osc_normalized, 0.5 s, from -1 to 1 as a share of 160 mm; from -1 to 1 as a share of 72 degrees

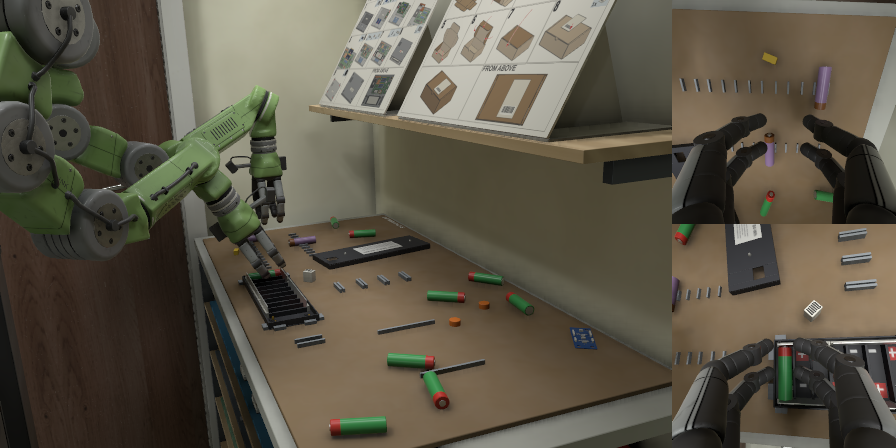R 410 106 904, 50 12 -86, 1 -99 -13, 21, tips 18 -19 146, 18 18 147, -18 19 147, -18 -19 146. L 464 345 945, 0 0 -100, 0 100 0, 40, tips 18 28 147, 18 -27 147, -18 -27 147, -18 28 147. Base. Camera 184 -1042 1279, 29 92 -25, 95 -32 -5

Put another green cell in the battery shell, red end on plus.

[-0.003, -0.005, 0.008, 0.000, 0.000, 0.000, 0.65, 0.000, 0.000, 0.000, 0.000, 0.000, 0.000, 0.000, 0.000, 0.000, 0.000, 0.000, 0.000, 0.000, 0.000, 0.000, 0.000, 0.000, 0.000, 0.36, 0.000, 0.000, 0.000, 0.000, 0.000, 0.000, 0.000, 0.000, 0.000, 0.000, 0.000, 0.000, 0.000, 0.000, 0.000]
